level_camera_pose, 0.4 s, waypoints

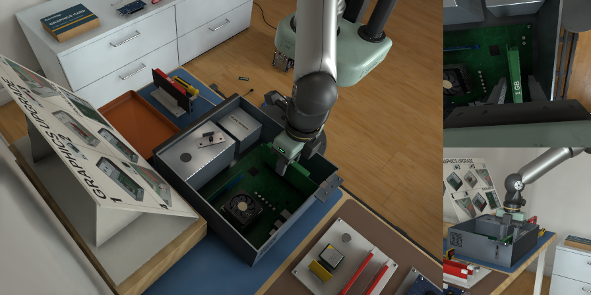R 183 627 414, 0 100 0, 71 0 70, 42. Camera 693, 4 81 59, 100 -5 0
R546657354500600500571500570042

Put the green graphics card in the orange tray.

R546658353500600500571500570042
